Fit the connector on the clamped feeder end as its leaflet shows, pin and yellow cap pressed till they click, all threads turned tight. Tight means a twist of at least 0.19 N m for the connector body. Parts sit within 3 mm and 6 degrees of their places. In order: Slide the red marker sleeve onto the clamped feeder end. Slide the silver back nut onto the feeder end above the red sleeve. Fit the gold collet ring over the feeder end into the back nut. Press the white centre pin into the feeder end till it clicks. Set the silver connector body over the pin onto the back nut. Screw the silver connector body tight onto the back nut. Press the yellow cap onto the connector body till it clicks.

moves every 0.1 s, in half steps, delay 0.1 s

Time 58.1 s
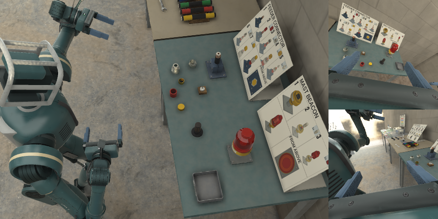C558 R439809424496519598600493505110e422870356 L443778521593534483492473404110e387823573

hold
B502501500
B506505501
B512511502
B519517504
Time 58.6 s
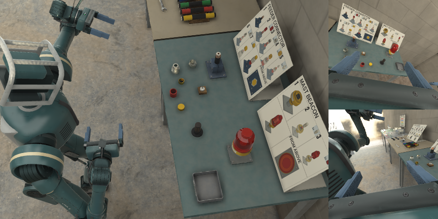C558 R442809427496519598600493506110e425870359 L445778525593534483492473404110e389823575

B525521505
B530525505
B534529506
B537533507
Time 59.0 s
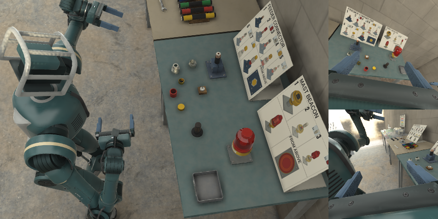C558 R453809438494519598600493507110e438870371 L455778536593534484494473404110e398823586

B540535507
B542537507
B543538508
B543537508
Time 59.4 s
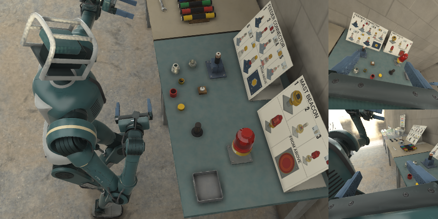C558 R470809457492519598599493509110e456870389 L470778555593534486496473404110e412823603

B542536507
B540535507
B537533507
B534529506
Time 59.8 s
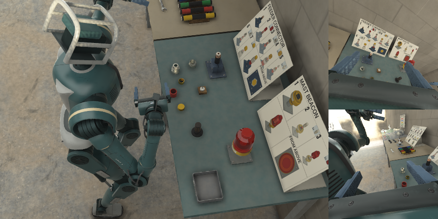C558 R486809475490519598599493511110e473870407 L484778573593534488498473404110e425823620

B529525505
B524521504
B519516504
B513511503
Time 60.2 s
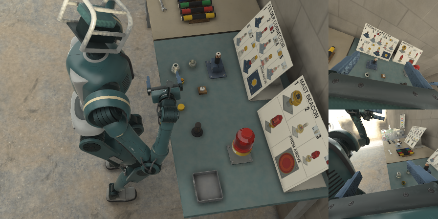C558 R496809487489519598599493513110e484870418 L493778584594534490499472404110e433823631

B507506501
hold
hold
hold
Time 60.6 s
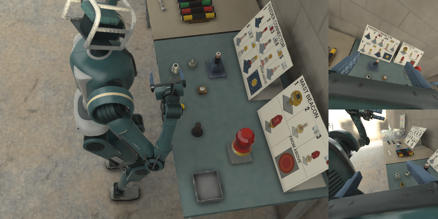C558 R497809489489519598599493513110e486870420 L494778586594534490499473404110e434823633

hold
R500500500500500500460 L502502499500500500460
R502496491499504502460 L506512492501504502460
R502492479495510506461 L513526482500510506460
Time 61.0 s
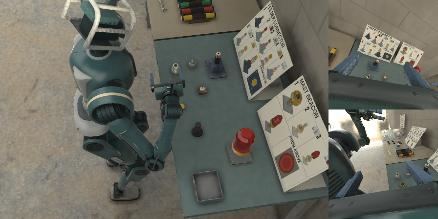C558 R498808488490519598599494512097e486869419 L494779585593534489499473404097e434824632

R505486461492518509500 L526550467500518513465
R507480446489526512500 L537570456501526518500
R508478435488530516500 L543582448500530521500
R510478433486532517500 L542584444500532523500
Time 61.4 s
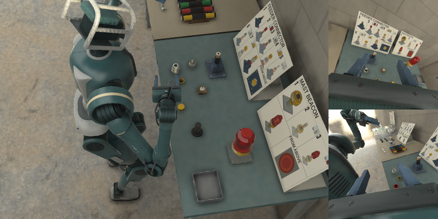C558 R499804476507527596600504492067e487863408 L503795575583547471483472406062e436830631

R510476433486532517500 L539586441502532522500
R509476431486532517500 L536590439504530522500
R510480433486532517500 L531592435507528523500
R511484436486532515500 L527590434509526522500e532486501
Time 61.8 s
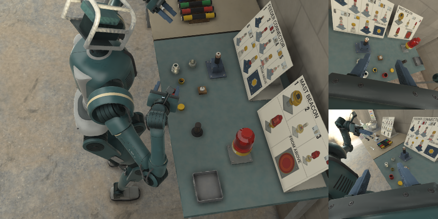C558 R500800463523538590595512470067e485852393 L510812564569560458470471409062e436830631

R514490440486532515500e486452452 L520588432512524521500e568510489
R517498443484530517500e478456454 L515590429516520520500e589528476
R520504446482530518500e457452446 L506590427519516522500e594534466
R523510450482530516500e451452446 L498588428520514519500e589536455
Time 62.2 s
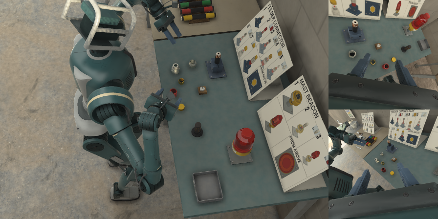C558 R503799451537551577583518448067e480841382 L513832550552574457461475411062e453835626

R524516455482530516500 L491586428524512518500e590530451
R528524461480528518500 L487586427526510517500
R530534468480528518500 L485584427528510517500
R534542473478528517500 L483582428528510517500
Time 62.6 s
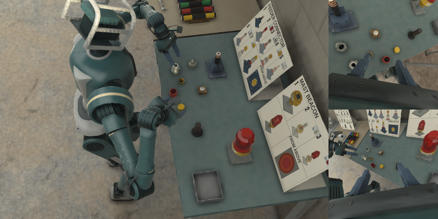C558 R509804442545566560567519429067e473833375 L511850534538587469457487411062e472842613

R539550482478526517500 L484582430527508515500e572518427
R541556490478524517500 L485582436523508514500e560500441
R539558497479520514500 L490572457515506510500e534500461
R535556504482516511500e487452485 L493560477510504505500e510512478
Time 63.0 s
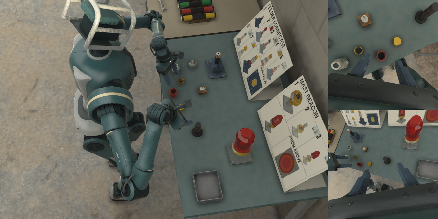C558 R517815439544580540551514415067e468824371 L508867522528594483453498412062e484844600

R534552509484512511500e502456493 L494552485506502505500
R535556513484512511500e531486508 L497544488
R540562515482512511500e565522529 L498534494
R542568523483512513500e576540540 L500526500500500500500
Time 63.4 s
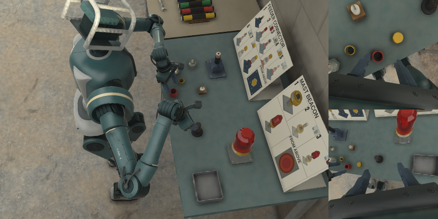C558 R525828441540588526541508409067e474822372 L507877519526595485452500412062e483847598

R544574529483512513500e571534544 L500516500
R542576529482510511500e560522541
R532558524486506508500e542512529
R521538515491504505500e524502518
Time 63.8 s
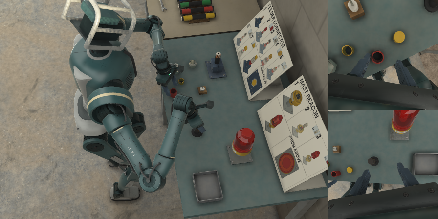C558 R534842446533593513534501406067e487827381 L507879519526595485452500412062e483848598

R508518506
hold
hold
hold
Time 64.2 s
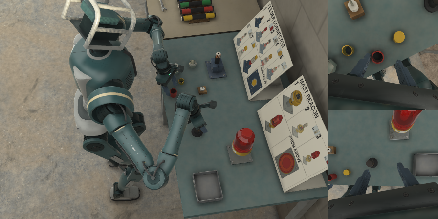C558 R535844447533594511533500406067e488827381 L507879519526595485452500412062e482848598

L504508507500500500491
R500500500 L510518512
L510534514
L509544510
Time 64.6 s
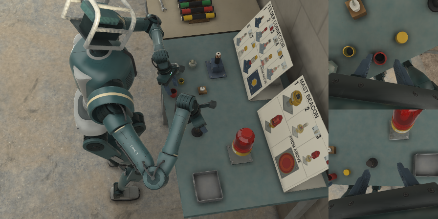C558 R535844447533594511533500406067e488827381 L509883521526595485452500412053e480849600

L506542507
L501530502
L500516500
hold
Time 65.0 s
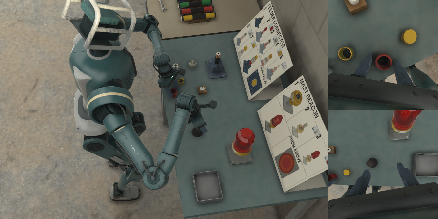C558 R535844447533594511533500406067e488827381 L509890522526595485452500412053e477851601

hold
L500500500502500499471
hold
L500500500500500500500
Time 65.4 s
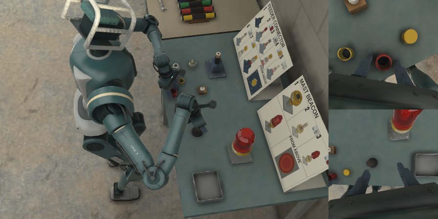C558 R535844447533594511533500406067e488827381 L509890522527595486452500412043e478851601

hold
hold
hold
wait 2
L500484500
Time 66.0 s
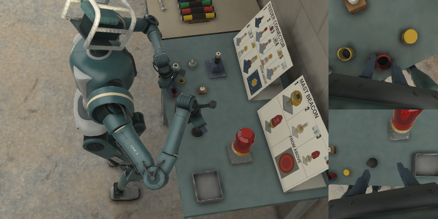C558 R535844447533594511533500406067e488827381 L509890522526595486452500412035e477851601

L502466501
L510440507500498500500
L520420517500496500500
L536416531500492500500
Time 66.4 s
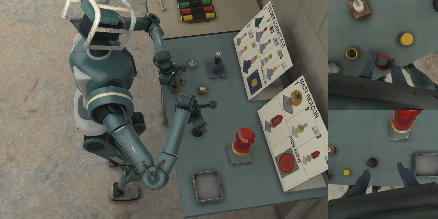C558 R535844447533594511533500406067e488827381 L511878524527595486453500412035e481846601

L551424546501486502500
L565438558501482502500
L575452564502482499500
L580460566502482499500
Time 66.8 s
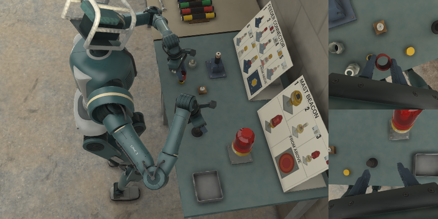C558 R535844447533594511533500406067e488827381 L527863537528595489465500406035e483838606

L580462568502480499500
L578462569500480500500
L578462569500480500500
L578462567502480499500
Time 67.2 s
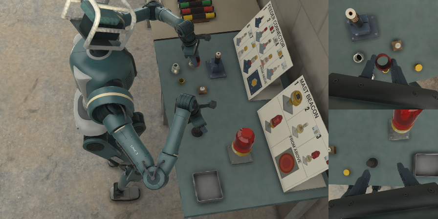C558 R535844447533594511533500406067e488827381 L541855549529596493478499403035e484831608

L575466564502480499500
L564478554501484498500
L550494542501488498500
L530512525
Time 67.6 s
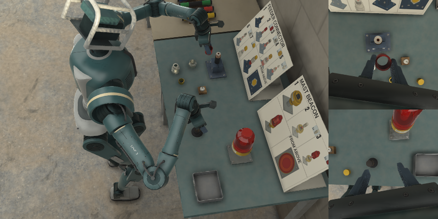C558 R535844447533594511533500406067e488827381 L555850561530595497490500401035e486827607

L511526509500496500500
L502520501
L500508500
L500500500
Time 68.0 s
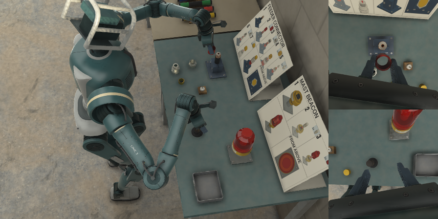C558 R535844447533594511533500406067e488827381 L557854562530595497491500400035e486828607

hold
hold
L509500502
L521502502
L534506503499500498500
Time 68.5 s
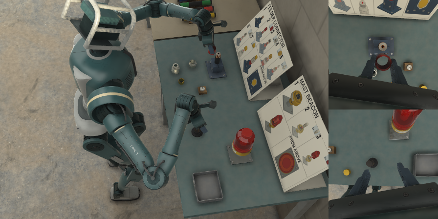C558 R535844447533594511533500406067e488827381 L560854563530595497491500400035e487828606

L542508502
L534510503
L521510500
L509512502
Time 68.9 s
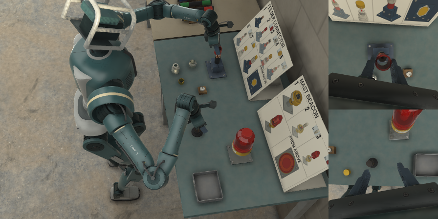C558 R535845447533594511533500406067e488827381 L566856563531595497491500400035e490828603

L502518501
L500528500
L499536498
L500540500
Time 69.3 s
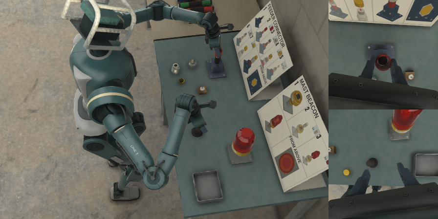C558 R535844447533594511533500406067e488827381 L566861563531595497491500400035e489830603

L500544500
L500544500
L500540500
L498532501
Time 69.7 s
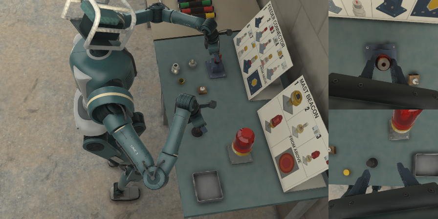C558 R535844447533594511533500406067e488827381 L566870563531595497491500400035e487834603

L498522501
L500512500
hold
hold
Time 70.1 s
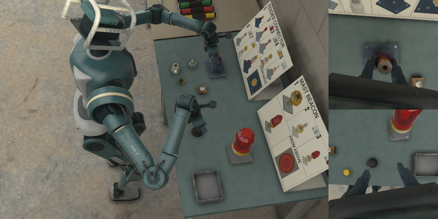C558 R535844447533594511533500406067e488827381 L566873563531595497491500400035e487835603

L500498500500500500512
hold
hold
L500500500
hold
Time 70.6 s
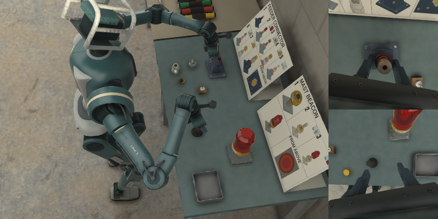C558 R535844447533594511533500406067e488827381 L566873563531595497491500400047e487835603

hold
L496486499
L490468501
L482440503
L474422505500500500520
L460430505500496500500
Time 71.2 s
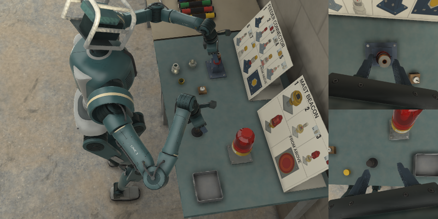C558 R535844447533594511533500406067e488827381 L563864564531595497491500400047e486831605

L444454508500492500500
L426492511499486498500
L414526513499482498500
L416552512500482500500
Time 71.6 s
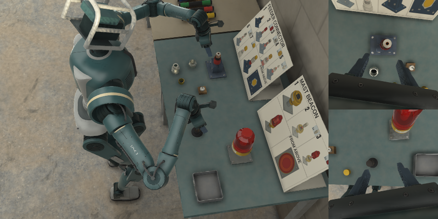C558 R535844447533594511533500406067e488827381 L548859566533595500501500400067e478831614

L428564511500484500500
L448572507500490500500
L468574503500494500500
L484562501
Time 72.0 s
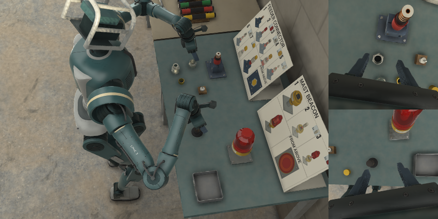C558 R535844447533594511533500406067e488827381 L536873568533594503509500400067e468836619

L494542502498498501500
L500520500
L500508500
hold
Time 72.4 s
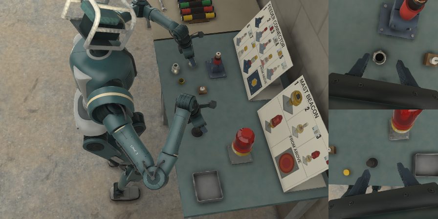C558 R535844447533594511533500406067e488827381 L535879568533594503510500401067e466838619

hold
L500510506500498500488
L501522510500496500500
L501538510
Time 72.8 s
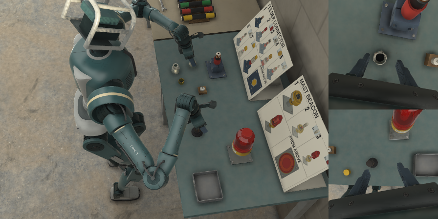C558 R535844447533594511533500406067e488827381 L535881569533594503511500401055e465839619

L500546506500498500500
L499544502
L500532500
L500516500
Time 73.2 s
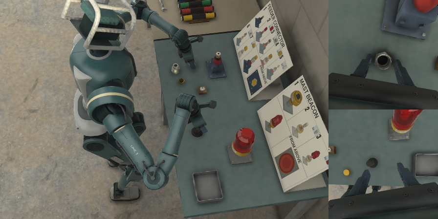C558 R535844447533594511533500406067e488827381 L535890570533594504512500401055e463842618

hold
hold
L500500500500500500472
hold
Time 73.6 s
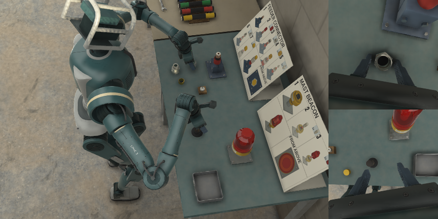C558 R535844447533594511533500406067e488827381 L535891570533594504512500401052e463842618

hold
hold
hold
hold
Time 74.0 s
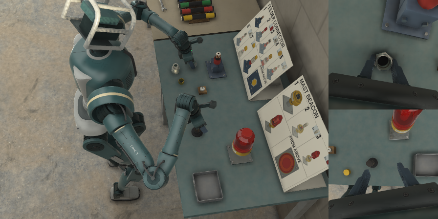C558 R535844447533594511533500406067e488827381 L535891570533594504512500401038e463842618

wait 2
L500488500
L502472499
L506446498
L512424497
L523410493
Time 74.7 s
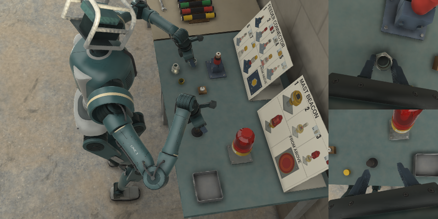C558 R535844447533594511533500406067e488827381 L536883570533594504512500401038e466839619

L536410489502498499500
L550416485
L557424481501498502500
L563430480500498500500
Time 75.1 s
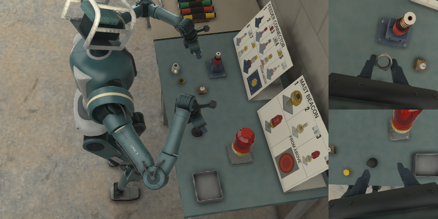C558 R535844447533594511533500406067e488827381 L546862566532595504514500401038e477833613

L560438478500498500500
L549462482500498500500
L536486487
L519508494
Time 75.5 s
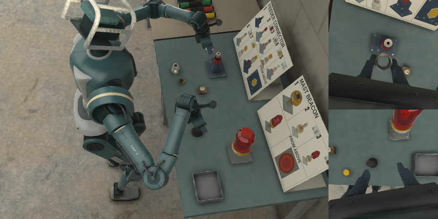C558 R535845447533594511533500406067e488827381 L556854563532595505515500401038e487829605

L508518498
L502516499
hold
R500500500
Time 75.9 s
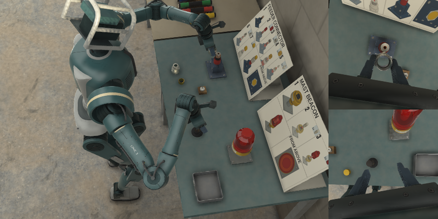C558 R535844447533594511533500406067e488827381 L558856562532595505515500401038e487830605

hold
L500500500
L507500502
L518502503
L530502504
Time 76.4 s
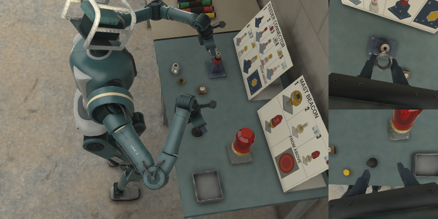C558 R535844447533594511533500406067e488827381 L559856563532595505515500401038e488830604

L537502504
L528504504
L518506503
L509510502
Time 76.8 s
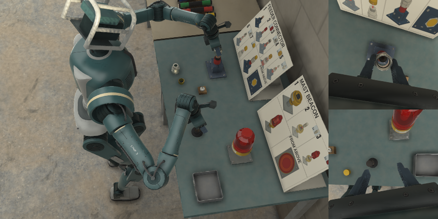C558 R535844447533594511533500406067e488827381 L565857563532595505515500401038e490829602

L502516501
L498522501
L498526501
L500528500
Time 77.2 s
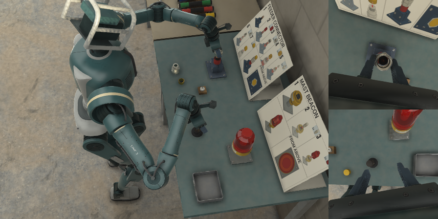C558 R535844447533594511533500406067e488827381 L566862564532594505515500401038e489831602

L500528500
L500524500
L500518500
hold
